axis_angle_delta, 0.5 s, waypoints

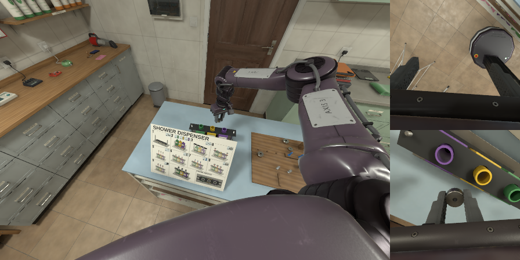R 587 -317 176, 0 0 -100, -9 100 0, 25. L 326 485 457, 0 0 -100, 0 -100 0, 110. Base. Head -17 52. Camera 128 -22 752, 59 -18 -79, -30 -95 0

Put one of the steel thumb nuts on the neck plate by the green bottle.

right position: 2.0 7.1 0.3; rotation: 0.00 0.00 1.00 48.5; gripper: 0.0
left position: 0.0 0.0 0.0; rotation: 0.37 -0.92 0.12 0.1
base: 0.0 0.0 0.0
head: 0.2 0.0
